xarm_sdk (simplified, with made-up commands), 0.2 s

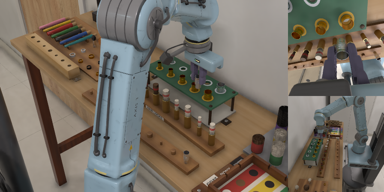R 467 164 142, 0 -1 -100, 0 -100 1, 18. Base. Camera -193 -477 765, 48 64 -60, 78 -63 -5
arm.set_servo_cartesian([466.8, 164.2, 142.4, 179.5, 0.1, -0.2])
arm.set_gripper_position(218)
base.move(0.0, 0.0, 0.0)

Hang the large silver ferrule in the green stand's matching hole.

arm.set_servo_cartesian([513.7, 184.1, 134.8, 179.6, -0.1, -0.2])
arm.set_gripper_position(148)
base.move(0.0, -0.1, 0.0)
